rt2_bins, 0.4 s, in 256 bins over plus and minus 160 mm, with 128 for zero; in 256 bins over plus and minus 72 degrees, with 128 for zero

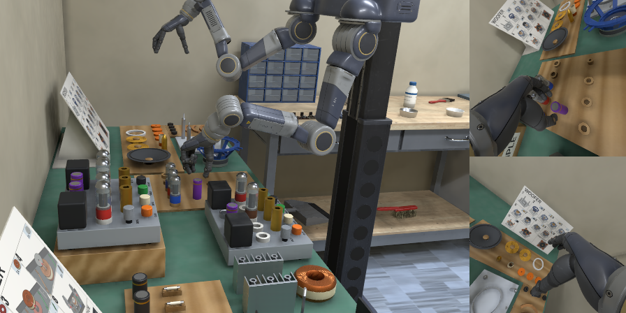R 541 -377 375, 0 0 -100, 100 0 0, 96, tips 15 -12 123, 21 106 124, 4 106 125, -13 107 122, -28 104 102. L 527 183 89, 0 0 -100, -65 76 0, 39, tips 15 -20 124, 24 -73 125, 6 -74 125, -10 -41 66, -22 -39 59. Base. Camera 774 1480 595, -25 -91 -33, -97 25 6

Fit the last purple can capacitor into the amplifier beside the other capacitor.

0 128 128 128 128 128 128 0 128 128 128 128 128 128 128 128 128 128 128 128 128 128 128 128 127 124 128 128 128 151 128 128 128 128 128 128 128 128 128 128 128 128 128 128 128 128 128 128
